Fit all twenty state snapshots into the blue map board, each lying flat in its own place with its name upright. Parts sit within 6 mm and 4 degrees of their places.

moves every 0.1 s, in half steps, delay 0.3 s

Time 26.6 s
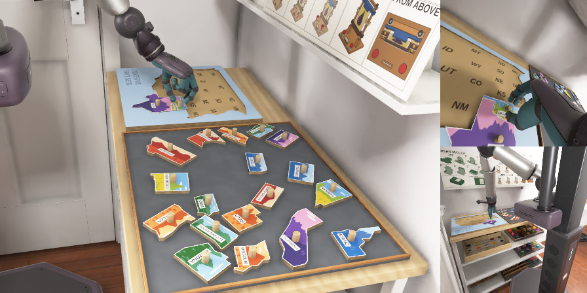C530 R480618520506600501600494500020t515530624i524565625m507565625r490541560l479539555e396498516

R525496407r500500502
R531498388r500500502l501500502
R534498380r500499501
R536498376r500499501
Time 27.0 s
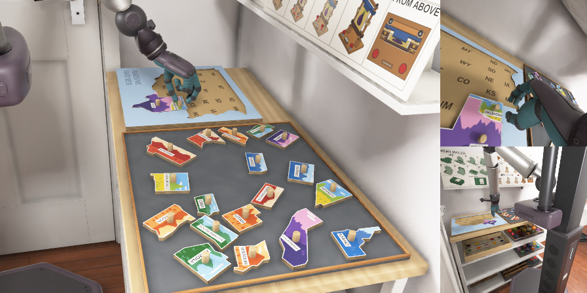C530 R483615509506600501600494500020t515530624i524565625m507565625r490541565l478539558e408490509

R536498374500500500500
R534498372
R536498372
R536500372
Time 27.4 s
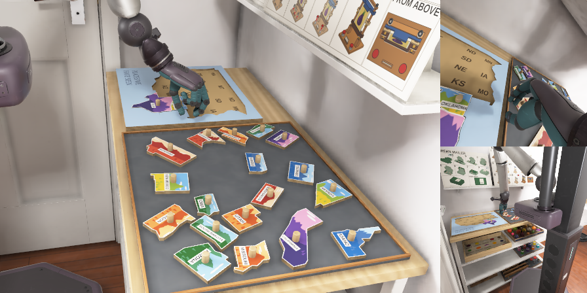C530 R490615488506600501600494501020t515530624i524565625m507565625r490540566l479539560e428484494

R536500374
R536498372
R536498372
R536498372e549502395
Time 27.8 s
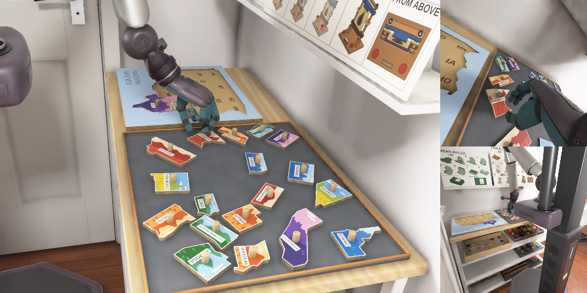C530 R496615466506600501600494501020t515530624i524565625m507565625r490540566l479539560e444482477

R536500374
R536500372
R534498372498500500500
R534498372
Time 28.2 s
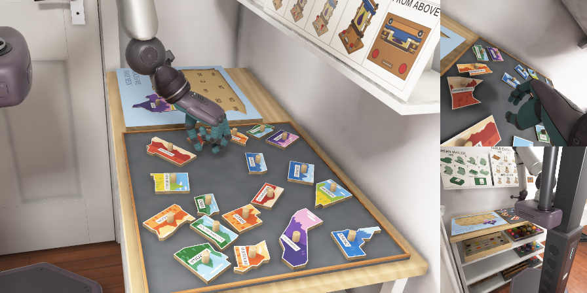C530 R503615444506600501600494501020t515530624i524565625m507565625r490540566l479539560e453482458

R536498374
R536498374
R534498376e501516396
R532498380e497518404
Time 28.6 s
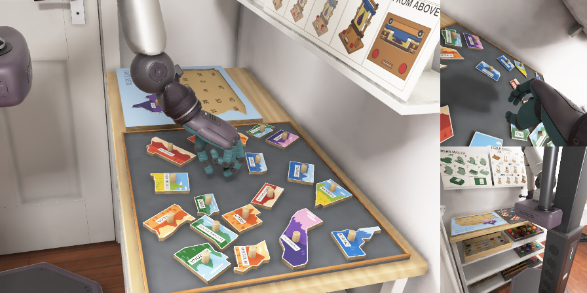C530 R509615421505600500600495501020t515530624i524565625m507565625r490540566l479539560e456483438

R531498388500498500500e496520414
R527498401e496520424
R524500411
R520498423
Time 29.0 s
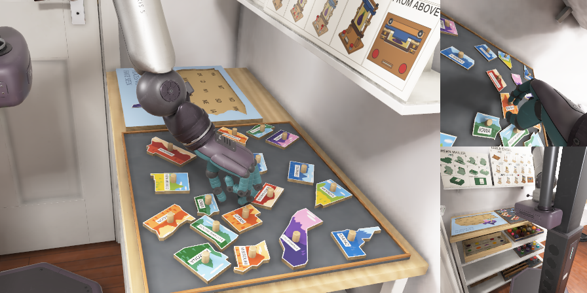C530 R515615403505600500600495501020t515530624i524565625m507565625r490540566l479539560e456485425

R519500433
R515502443
R512506455
R508508466
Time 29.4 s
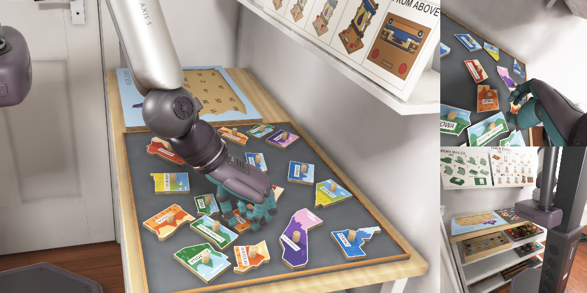C530 R520615386505600500600495502020t515530624i524565625m507565625r490540566l479539560e456489411

R505508478
R501504488
hold
R498498498
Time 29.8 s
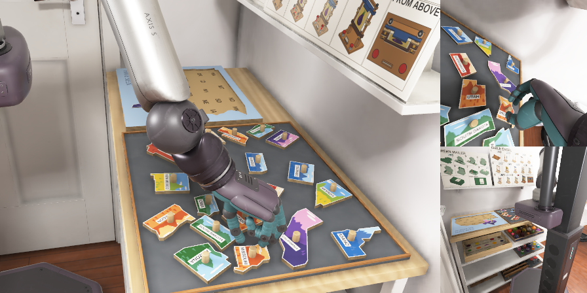C530 R522617379505600501600495502020t515530624i524565625m507565625r490540566l479539560e457493407

hold
hold
hold
R498498502
R496498504
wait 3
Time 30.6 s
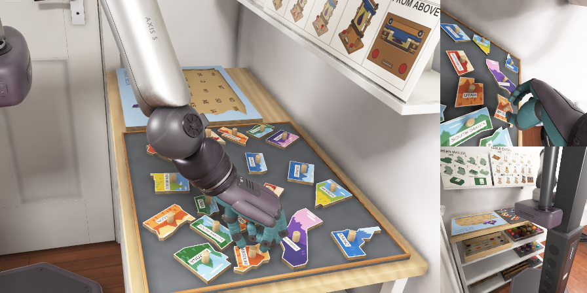C530 R522617378505600500600495502020t515530624i524565625m507565625r490540566l479539560e457493407

R500506500t500504500i500495500m500495500
R500516500
R500520500t500504500i500495500m500495500
R498518500t500503500i500495500m500495500
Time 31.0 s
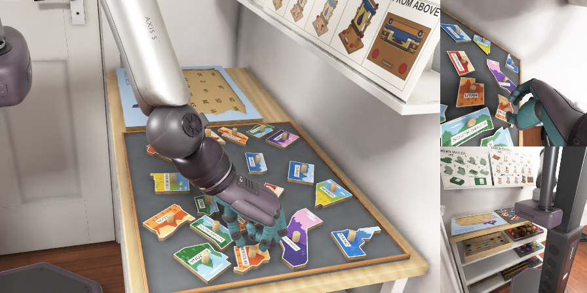C530 R522618378505600500600495502018t515531624i524564625m507564625r490540566l479539560e457493407

R498510500t500503500i500495500m500495500
Rt500503500i500495500m500495500
Rt500499500i500498500m500499500
Rt500504499i499498499m499498499r500500499l500500499
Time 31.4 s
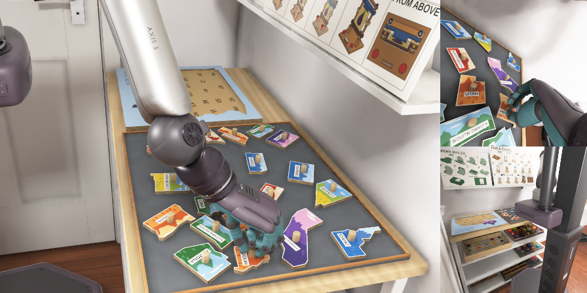C530 R522621378505600500600495502007t515535624i524557626m507557626r490540566l479539560e458496406

Rt501509497i499497498m499497498r500500497l500500497
Rt501511497m499496498
R496486500i499495499m500496498r500500497l501500497
R496474502m500496498r500500497
R496462506i498494498r500500497l501501498
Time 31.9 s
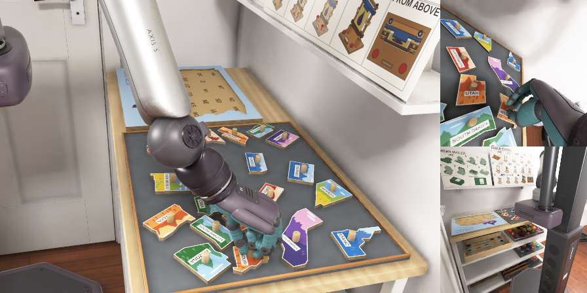C530 R522621378505600500600495502004t515536624i524556625m506555625r490540564l479539558e458496406

R497460512r500500497l500500498
R493466528
R488476547500498500500r500501497l500500498
R482488573
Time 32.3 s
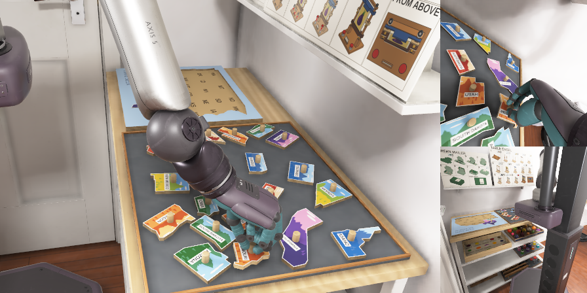C530 R522617379505600500600495501003t515537624i524556626m506555625r490540561l479540555e456492407

R477494593500496500500
R473496611t500508497r499501499l500501499
R470498622500496500500
R470498628500496500500
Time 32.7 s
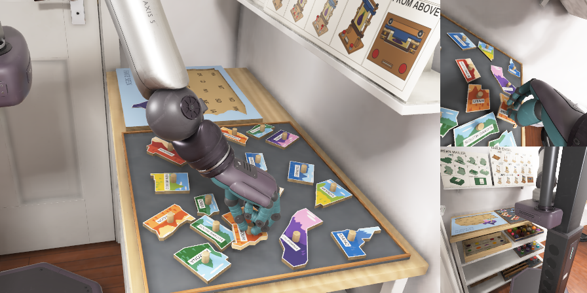C530 R521614385505600500600495502004t515537624i523556625m506555625r490541558l479540553e455488411

R468500628500496500500r500501499l500501499
R470498628500496500500
R470500628500496500500
R470498628500496500500
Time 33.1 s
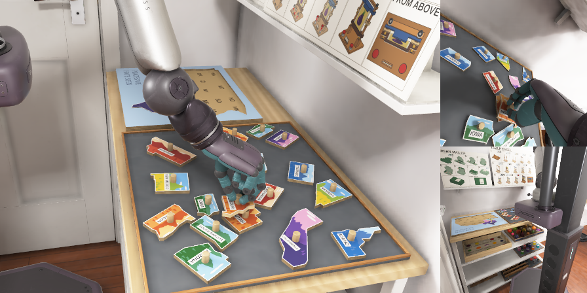C530 R515613409505600500600495505004t515537624i523556625m506555625r490541557l478541552e455483427

R470500628500496500500
R468500628500496500500
R468500628500496500500
R470498626500496500500e467500610
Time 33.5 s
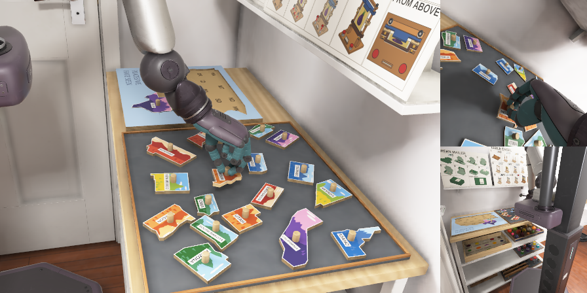C530 R511613431505600500600495507004t515537624i523556625m506555625r490542556l478542551e454481445

R470498626500494500500
R470500628
R470500628500496500500
R470500628500496500500
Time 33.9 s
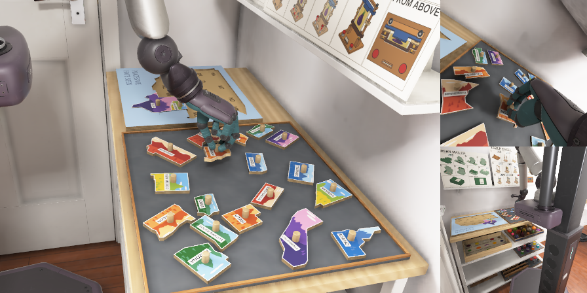C530 R506613454505600500599495509004t515537624i523556625m506555625r490542556l478542551e449480464

R470498626500496500500
R472498620500496500500
R473498611500496500500
R477500599
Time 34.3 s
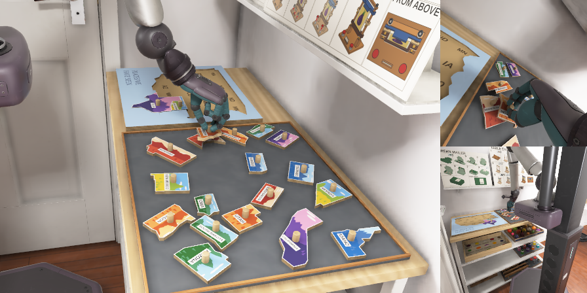C530 R501613476505600500599495512004t515537624i523556625m506555625r490542556l478542551e440481481

R480500589500496500500
R482500577
R483502567
R487506557
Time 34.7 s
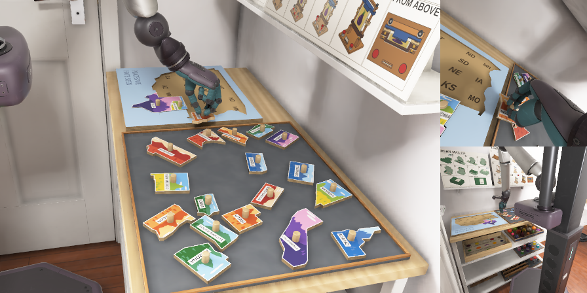C530 R496613496505600500599495514004t515537624i523556625m506555625r490542556l478542551e429484494

R488510545500498500500
R492512532
R495514520
R496512510t499508498i499494498m500497499r500501499
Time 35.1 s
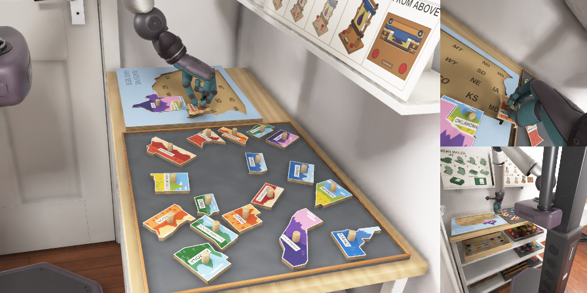C530 R494614508505600500599495515004t515537624i523556625m506555625r490542556l478542551e422487501

R498508504
hold
R498502498
hold
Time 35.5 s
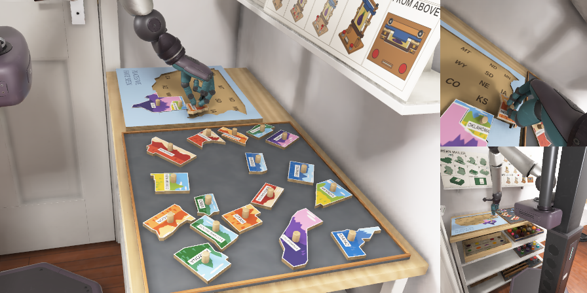C530 R493617512505600500599495516004t514537624i524555625m506555625r490543556l478542551e421490504

hold
Rt502508497
hold
hold
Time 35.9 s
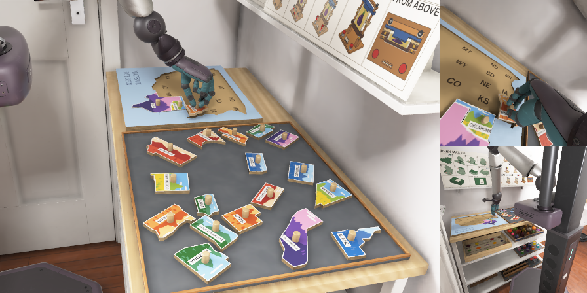C530 R493617512505600500599495516004t514537624i524555625m506555625r490543556l478542551e421490504

R500498496
R502498494
hold
hold
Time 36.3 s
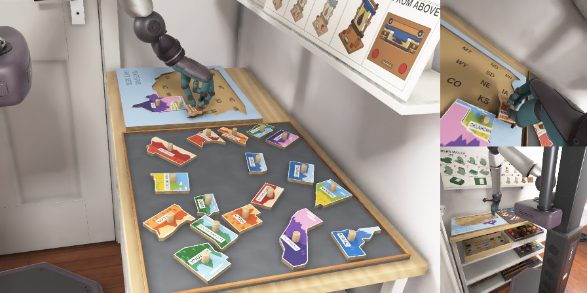C530 R493617512505600500599495516004t514537624i524555625m506555625r490543556l478542551e421490504

hold
R498502498502512496500
R496506498504520494500
R496512500504520494500
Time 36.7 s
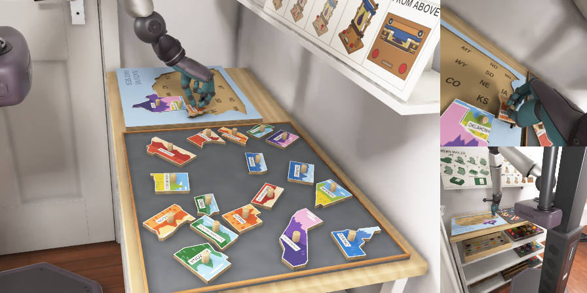C530 R493617512505600500599495516004t514537624i524555625m506555625r490543556l478542551e421490504

R498514500
R500512498
R498508498
R498504498
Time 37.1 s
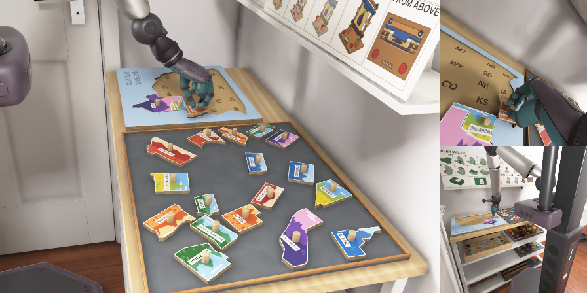C530 R493619512508600501599492508004t514537624i524555625m506555625r490543556l478542551e416494509

R498504498
hold
hold
hold
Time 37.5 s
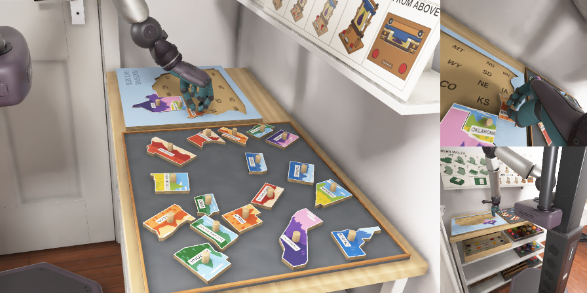C530 R493621512508600501599492506004t514537624i524555625m506555625r490543556l478542551e416496510

R498498498t501504499i499497499m500498499
Rt500499500i500499500m500499500
R498496498t500498500i500502500m500502500
R498494498t500496500i500504500m500504500
R498488498t500493500i500508499m500509499r500499502l500499501
R500482498t501495501i500508500m500509500r500497503l501497503
R502476496500498500500i500505500m500505500r500498506l501498505
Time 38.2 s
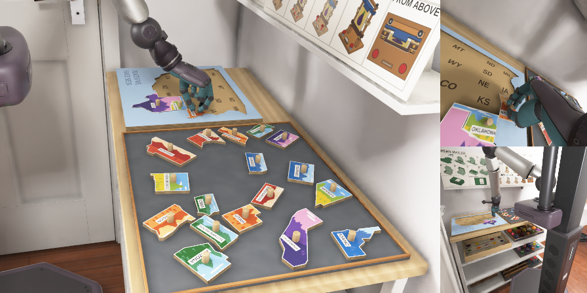C530 R492621512508600501599492506007t514535624i524557626m506557625r490543556l478542551e416496510

R502474490500496500500m500501500r500499504
R505478480500490500500m500499500l500500502
R507486470500484500500r500500502l500501503
R512492455500476502500
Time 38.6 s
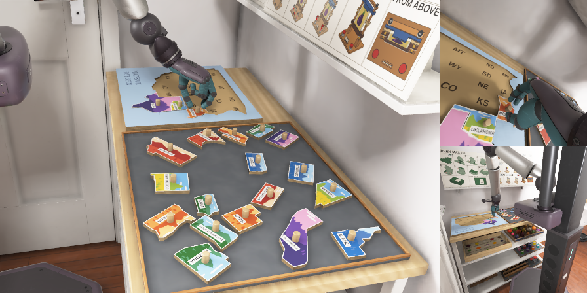C530 R493617512508600501599492507021t515529625i524565625m506565625r490540561l479539555e415493509

R515496443500468502500r500500502l500500502
R517496433500462502500r500500502l500500501
R517498429500460502500r500500502e599474389
R517498429500460502500r500500502l501500501e587482390
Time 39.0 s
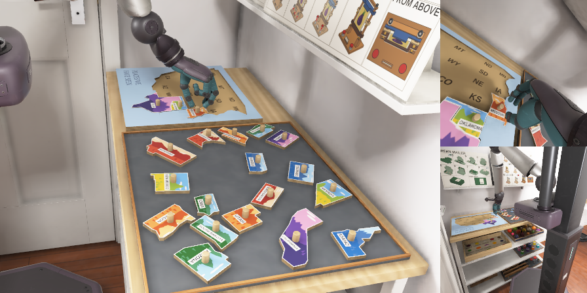C530 R494615505507600502598492520020t515529625i524565625m506564625r490540563l478540558e427486498

R517498433500462502500
R515498439500464502500
R513498443500468500500
R512498451500472500500
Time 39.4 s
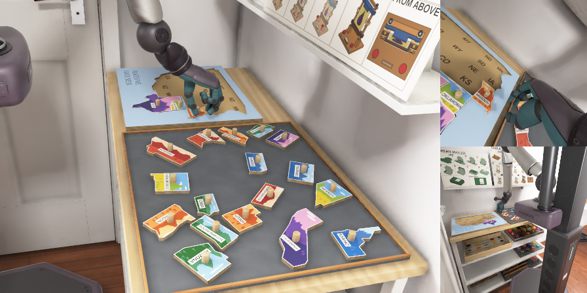C530 R498615493506600502590494542020t515529625i524565625m506564625r490540565l479540559e443482479

R510500457500476500500
R508502466500480502500
R505506470500484502500
R503510478500488502500
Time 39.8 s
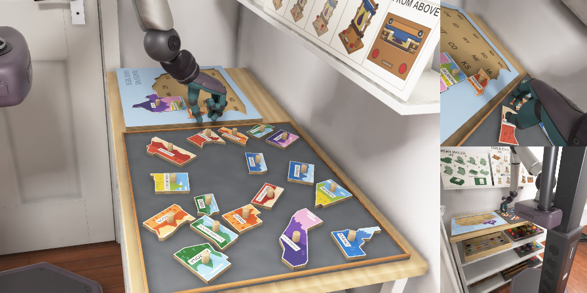C530 R500615485505600503582494556020t515529625i524565625m506564625r490540566l479539559e449482467

R503510484500492500500
hold
R500502496500498500500
hold
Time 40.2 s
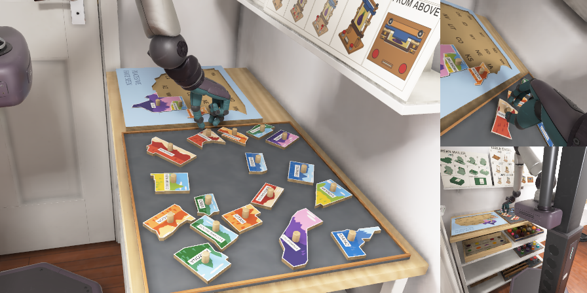C530 R501617481504600503577495564020t515529625i524565625m506564625r490540566l479539559e453482458

hold
hold
R498510498t500506500i500495500m500495500
R498520498
R498524498t500506500i500495500m500495500
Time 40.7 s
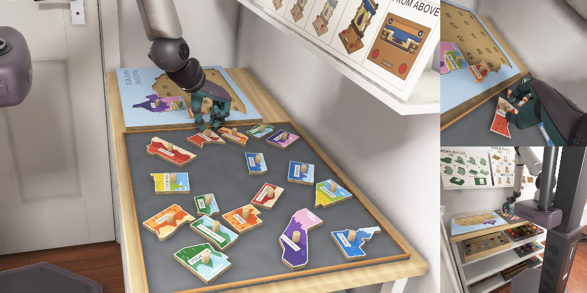C530 R501617480504600503576495565020t515529625i524565625m506564625r490540566l479539559e454483457

R500520500t500506500i500495500m500495500
Rt500505500i500495500m500495500
Rt500502500i500495500m500498500
R498500498t500504498i499499499m500499499
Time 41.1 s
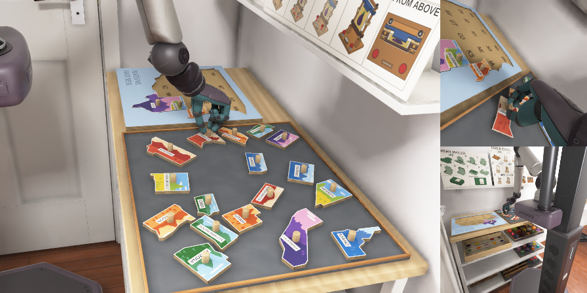C530 R501620480504600503576495565010t515535625i524560625m506560625r490540566l479539559e456485458

Rt501509496i499498498m500497498r500500498l500500498
Rt501512496i499496498m500496498r500500497
Rt501509497i499496499r500500497l501500497
R500486498r500500497
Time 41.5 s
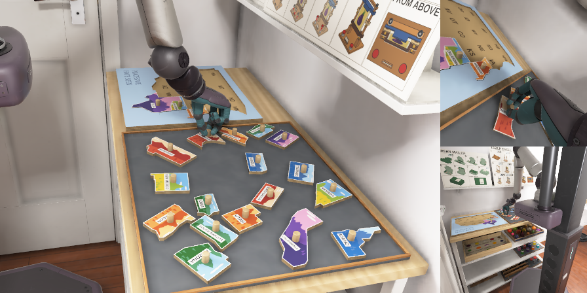C530 R501621480504600503576495565005t515537625i524557626m506557625r490540566l479539559e457487458

R500474500t500508498r500500497l501500498
R500462502r500500497l500500498
R500460508500502500500
R507466522500506500500r500501497l500500498
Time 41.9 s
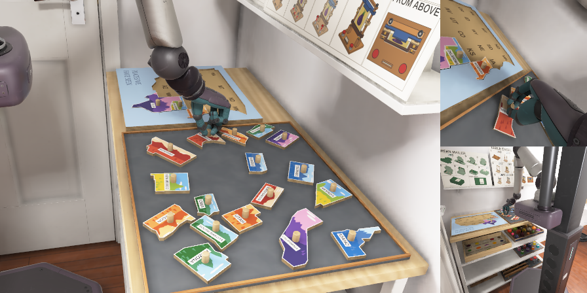C530 R501621480504600503576495565004t515539624i524557626m506557625r490540562l479540556e457486458

R514478539500512500500
R525488561500520500500l500501498
R530494577500526500500i499495498r499501498l500501498
R537498592500530500500
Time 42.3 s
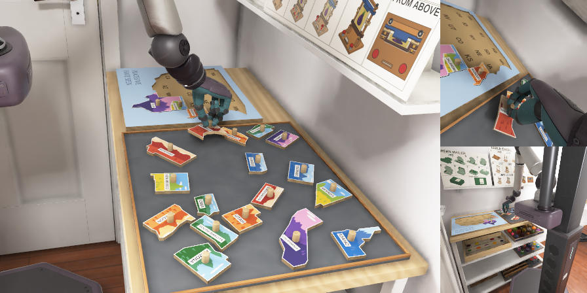C530 R502614482504600503577495563004t515538625i524557626m506557625r491541559l479540554e452481458

R539498600500532498500t501509497r499501499l500501499
R539498600500532498500m500495498r500502499
R537498594500530498500
R532498585500526500500
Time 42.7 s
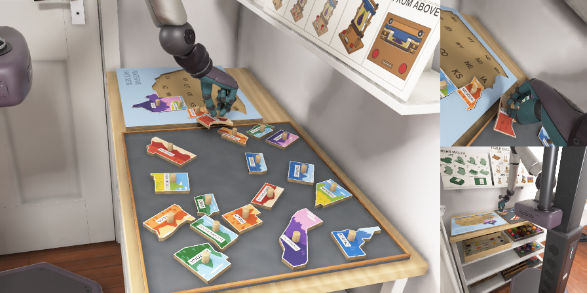C530 R508614496504600503586495551004t515538625i524557625m506557625r490541556l478541552e448484473

R530498577500524500500
R525500567500522498500
R523500559500520498500
R518504547500516498500
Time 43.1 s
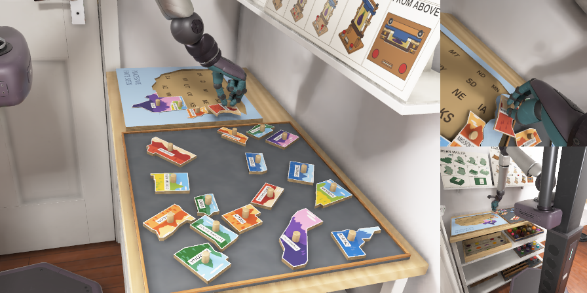C530 R514614512504600502594495535004t515538624i524557625m506557625r490543556l478541551e441490490

R516510537500512500500
R511516525500508500500
R507516518500506498500
R502512510
